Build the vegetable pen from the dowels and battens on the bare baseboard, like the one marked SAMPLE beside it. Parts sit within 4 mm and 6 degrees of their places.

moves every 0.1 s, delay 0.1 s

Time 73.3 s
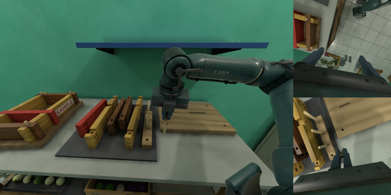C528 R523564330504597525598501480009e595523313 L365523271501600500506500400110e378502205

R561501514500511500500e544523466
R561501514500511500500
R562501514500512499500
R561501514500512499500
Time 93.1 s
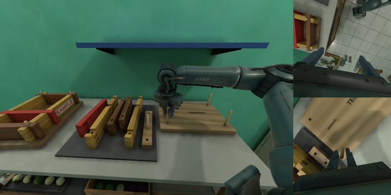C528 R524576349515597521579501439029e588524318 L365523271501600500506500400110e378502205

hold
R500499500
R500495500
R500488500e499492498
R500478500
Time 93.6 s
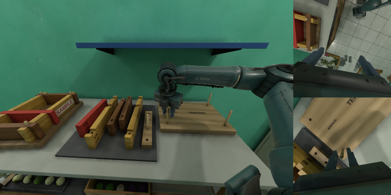C528 R524574349515597521579501439029e588522317 L365523271501600500506500400110e378502205

R499471499
R495474498502500498500
R489480496505500496500
R481488493509500493500
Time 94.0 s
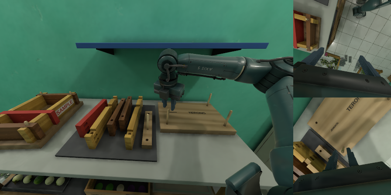C528 R522564349517596523579501439029e585517318 L365523271501600500506500400110e378502205

R473495490513500490500e463475506
R467498488515500487500e449461500
R465497487516500487500e441460496
R469497489515500489500e446473496
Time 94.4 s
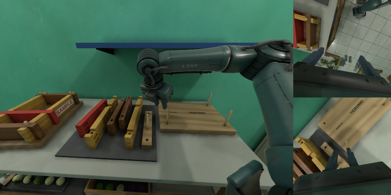C528 R510561344531585541580500440029e564503318 L365523271501600500506500400110e378502205

R476498492512500492500e456481494
R486501495507500495500e470487493
R493502497503500497500e483491494
R497502499
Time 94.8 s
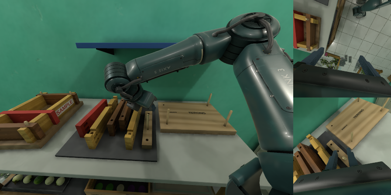C528 R501561341540574554580500439029e550496315 L365523271501600500506500400110e378502205

hold
hold
hold
R500507500
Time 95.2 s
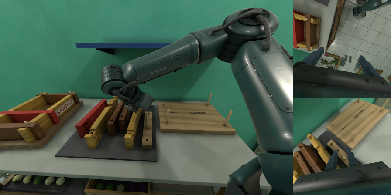C528 R500561341541574554580500440029e549496315 L365523271501600500506500400110e378502205

R500515500
R500523500
R500527500
R500524500
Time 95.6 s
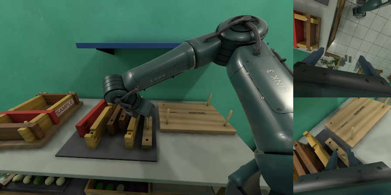C528 R500570341541574554580500440029e547500318 L365523271501600500506500400110e378502205

R500517500500500500471
R500509500
R500503500
hold
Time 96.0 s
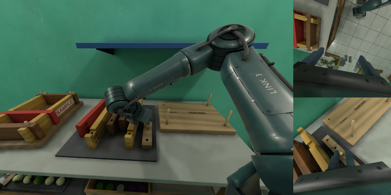C528 R500575341541574554580500440011e546502319 L365523271501600500506500400110e378502205

hold
hold
R500499500
R500495500
R500488500
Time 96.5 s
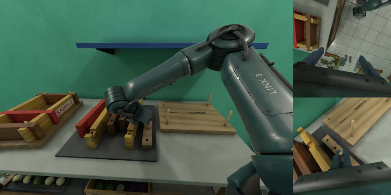C528 R500574341541574554580500440009e546502319 L365523271501600500506500400110e378502205

R500479501
R502474503
R506479511
R510488521
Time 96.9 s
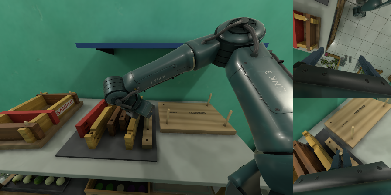C528 R501565342541574554580500440009e550499317 L365523271501600500506500400110e378502205

R515496532e517502500
R520500542e519505502
R523500548
R525501551
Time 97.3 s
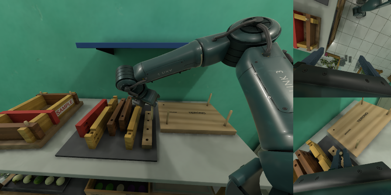C528 R508564357541574553580500439009e558501318 L365523271501600500506500400110e378502205

R525501552
R525501551
R524501550e512519508
R522502547
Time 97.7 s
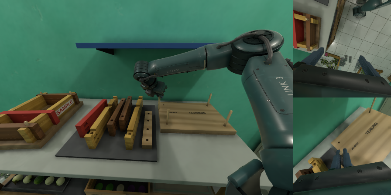C528 R520564383541574553580500439009e564508321 L365523271501600500506500400110e378502205

R518503538
R513504528
R507507516
R502510507e502511504
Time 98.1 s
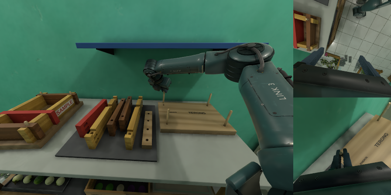C528 R527566395541574554580500440009e565512323 L365523271501600500506500400110e378502205

R500507502e502508503
hold
hold
hold
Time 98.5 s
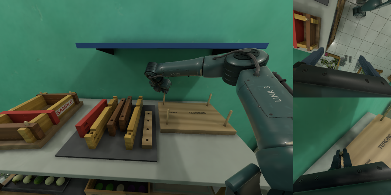C528 R527568396541573554580500440009e565514324 L365523271501600500506500400110e378502205

R500500500
hold
R500500500
R500502500
R501505500
R501508500
R501510500
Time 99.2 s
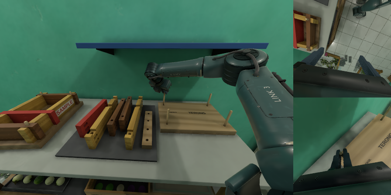C528 R527569396541573554580500440009e566515324 L365523271501600500506500400110e378502205

R500514500
R500517500
R500523501
R501528501498500501500
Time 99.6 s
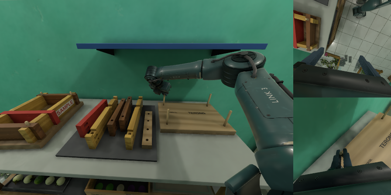C528 R527572397542572556580501439009e565517326 L365523271501600500506500400110e378503206

R501523501
R501518500
hold
hold
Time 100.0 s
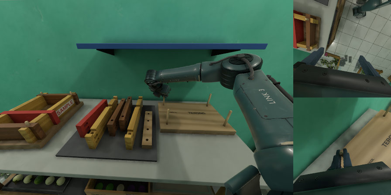C528 R527575396542572556579501439009e565518326 L365523271501600500506500400110e378503206

R500507500499500501500
R500501500500500500520
R500499500
hold
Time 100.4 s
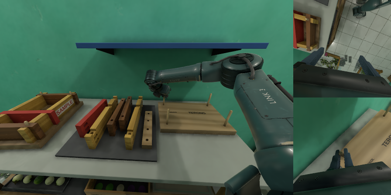C528 R527575396542572556579501439022e565517325 L365523271501600500506500400110e378502205

hold
R500499500500500500509
R500494501
R500486500
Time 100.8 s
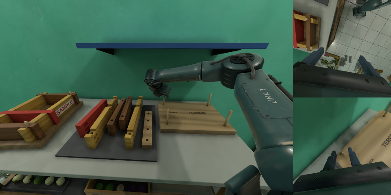C528 R527573396542572556579501439038e565517325 L365523271501600500506500400110e378502205

R499476499
R498469499
R490473497500498500500
R480483493500496500500e491490497
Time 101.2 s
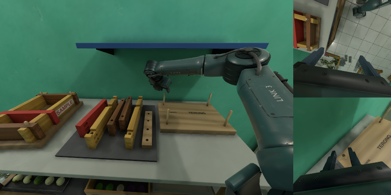C528 R524561395541572557581501441038e565513323 L365523271501600500506500400110e378502205

R467492488501493499500e484490498
R456497484502490499500e479492500
R448500481502488499500e474495501
R444501480501488499500e470496501
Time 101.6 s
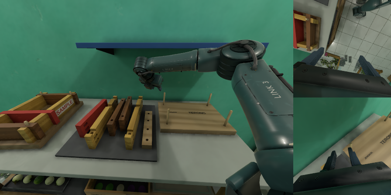C528 R507560389534570563588501452038e556509323 L365523271501600500506500400110e378502205

R442500480501488499500e467497500
R442499480502487499500e465497498
R442500479502487499500
R441500479502487499500
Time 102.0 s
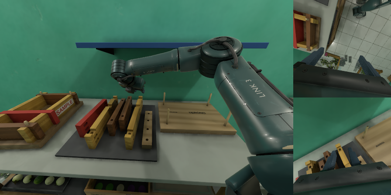C528 R481559379522568570595500469038e541508322 L365523271501600500506500400110e378502205

R441500479502487500500
R443500479502488500500
R447501480502488500500
R451504483501489500500
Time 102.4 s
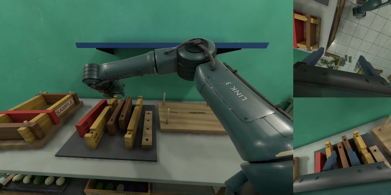C528 R456560370509566575599500488038e525509319 L365523271501600500506500400110e379502205

R464512488501492500500
R476520492501495500500
R488520496501497500500e489507499
R496516499
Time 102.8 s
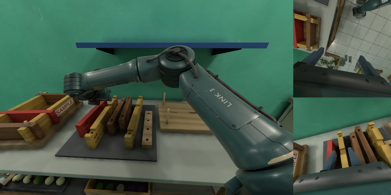C528 R444567366503565576600500496038e516514317 L365523271501600500506500400110e378502205

R499508499
hold
R501500500
hold
hold
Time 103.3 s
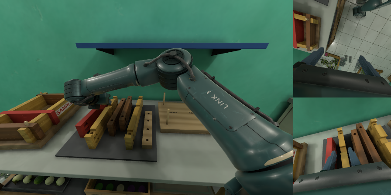C528 R444569365502565576600500497038e516515318 L365523271501600500506500400110e378502205

hold
R500505500
R500511501
R500519501
R500522500
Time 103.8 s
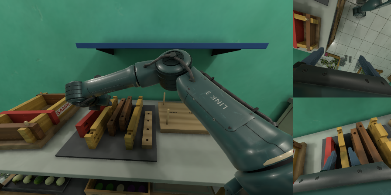C528 R444572366502565576600500497038e515517318 L365523271501600500506500400110e378502205

R499519500
R500514500500500500462
R500507500
hold
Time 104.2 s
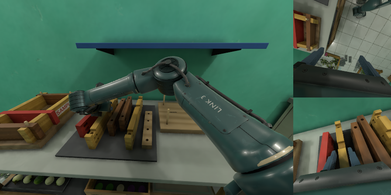C528 R444580366503565576600500497028e514520319 L365523271501600500506500400110e378502205

hold
R500499500
R500494500
R500486500
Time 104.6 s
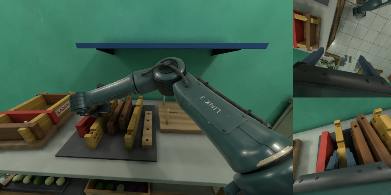C528 R444580365502565576600500497024e514520319 L365523271501600500506500400110e378502205

R501472500
R504460500
R512457501500499501500
R522461503500497500500
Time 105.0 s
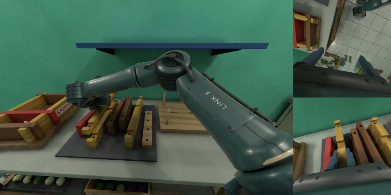C528 R447564366502565576600501497024e519512318 L365523271501600500506500400110e378502205

R535472506499495500500e543478504
R546484508499494500500e555483506
R555494510500493500500e564491507
R558500510500492500500e568498504
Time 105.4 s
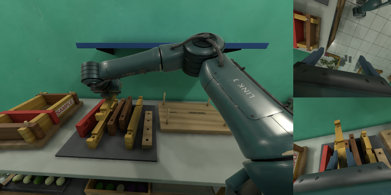C528 R462555369496565576600501505024e543505321 L365523271501600500506500400110e378502205

R559503510500492500500e569504500
R559503510500492499500e568509495
R559503510499492499500e567514490
R558503510499493500500e566518484
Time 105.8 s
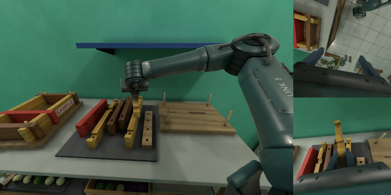C528 R488556373486565575598500518024e573509319 L365523271501600500506500400110e378502205

R558503510500493500500e563522479
R559503509500492500500e559528475
R559502509500492500500e555532471
R559503509500492500500e549535468
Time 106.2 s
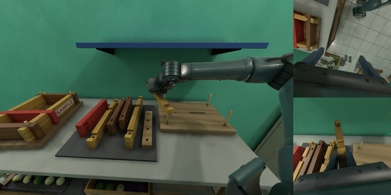C528 R514557377477565573595500530024e600520308 L365523271501600500506500400110e378502205

R558503510499492500500
R557503510499492500500
R551502508500493500500
R543502506501494499500
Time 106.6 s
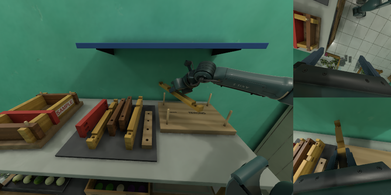C528 R542559382467565569591501542024e615536294 L365523271501600500506500400110e378502205

R530501505500496499500
R518500503
R508500501500499500500
hold
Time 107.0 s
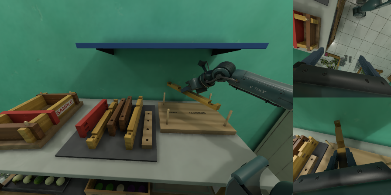C528 R551559383465565568589500545024e618541290 L365523271501600500506500400110e378502205

hold
hold
hold
R500500501500496499500
R500501502500491499500
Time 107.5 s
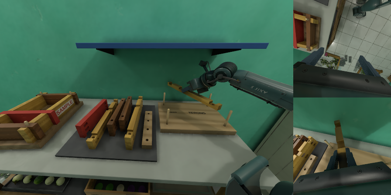C528 R551559384465565567589500546024e618541290 L365523271501600500506500400110e378502205

R499502502500484500500
R500502502500477501500
R501502503500471501500
R501502503500468500500
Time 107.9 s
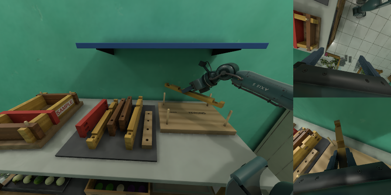C528 R552560385447565555572501569024e617540292 L365523271501600500506500400110e378502205

R501502503501466500500
R502501502501466500500
R503501502501469500500
R503501502501474501500
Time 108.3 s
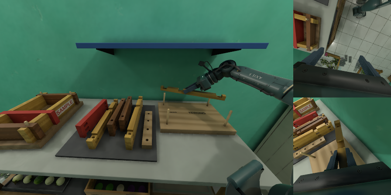C528 R553562386427566519525501597024e609533302 L365523271501600500506500400110e378502205

R502500501501481501500
R501500501501489500500
R501500501501495500500
R501500500
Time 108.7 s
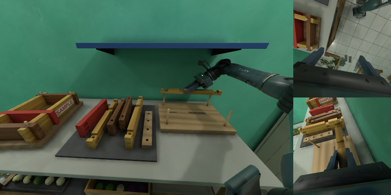C528 R553562386424565504505500600024e602532309 L365523271501600500506500400110e378502205

hold
hold
hold
R500501506
R500501512
